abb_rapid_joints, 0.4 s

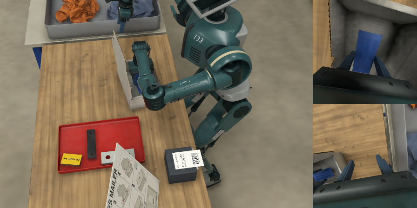R joints 126 88 -114 130 88 -88 49, 364 -356 979, 26 -2 -97, -12 -99 -1, 65. L joints 81 3 -93 101 -100 89 9, 333 -71 856, 0 0 -100, 100 1 0, 58. Torso joints 348. Base. Camera 614 1096 2112, -19 -61 -77, -96 29 0
T_ROB_R: MoveAbsJ [125.7,87.8,-113.9,130.3,87.6,-88.0,49.1], vmax, fine, tool0;
T_ROB_R: g_MoveTo 64.7;
T_ROB_L: MoveAbsJ [80.9,3.5,-92.5,101.4,-99.5,88.9,8.6], vmax, fine, tool0;
T_ROB_L: g_MoveTo 57.7;
Set_torso [348.5];
Set_base [0.0,0.0,0.0];

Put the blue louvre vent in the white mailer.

T_ROB_L: MoveAbsJ [78.0,3.6,-95.5,100.0,-103.0,85.9,7.8], vmax, fine, tool0;
T_ROB_L: g_MoveTo 45.8;
Set_base [-0.1,-0.2,0.0];
